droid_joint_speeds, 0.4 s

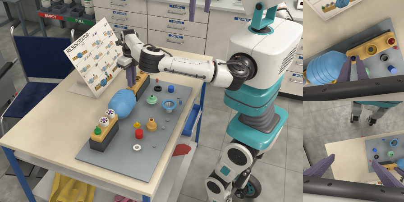R joints 141 23 -111 83 -45 98 -126, 426 -111 383, 0 0 -100, 0 100 0, 128. L joints 105 39 -112 77 -76 80 35, 552 273 117, 0 0 -100, 1 -100 0, 16. Torso joints 400. Base. Camera -293 1119 984, 50 -59 -64, -77 -64 -1

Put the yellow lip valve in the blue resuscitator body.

[0.00, 0.00, 0.00, 0.00, 0.00, 0.00, 0.00, 0.00, 0.06, 0.02, 0.02, 0.01, 0.02, 0.07, 0.00, 0.87, 0.000, 0.000, 0.000, 0.000]
